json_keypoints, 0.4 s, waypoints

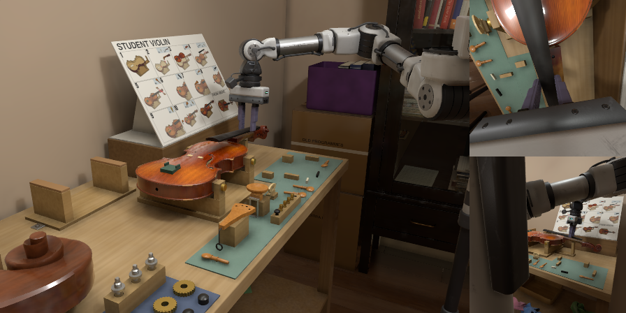R 762 -100 128, 1 11 -99, 99 -13 0, 28. Base. Camera 342 1081 464, 34 -88 -33, -93 -36 0
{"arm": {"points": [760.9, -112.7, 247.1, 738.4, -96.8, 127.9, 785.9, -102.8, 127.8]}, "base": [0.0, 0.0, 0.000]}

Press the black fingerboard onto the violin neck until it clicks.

{"arm": {"points": [779.9, -116.0, 237.4, 771.5, -101.7, 118.1, 791.3, -104.2, 118.1]}, "base": [0.0, 0.1, 0.000]}
